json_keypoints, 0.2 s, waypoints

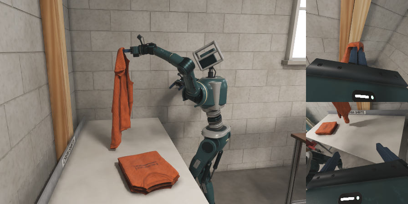R 485 -239 1163, 17 87 -47, 98 -19 0, 110. L 465 496 1521, 90 42 -7, 42 -91 0, 3. Base. Camera -611 1584 1527, 58 -78 -23, -80 -60 0
{"right": {"points": [464.5, -342.6, 1218.8, 421.4, -226.0, 1162.5, 548.9, -251.1, 1163.0]}, "left": {"points": [356.1, 445.1, 1529.6, 469.4, 485.3, 1521.0, 459.7, 506.0, 1521.0]}, "base": [0.0, 0.0, 0.000]}

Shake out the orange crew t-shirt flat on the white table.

{"right": {"points": [464.4, -342.7, 1218.8, 421.3, -226.1, 1162.6, 548.8, -251.2, 1163.0]}, "left": {"points": [355.9, 444.9, 1529.8, 468.7, 486.3, 1521.4, 460.0, 504.9, 1521.4]}}
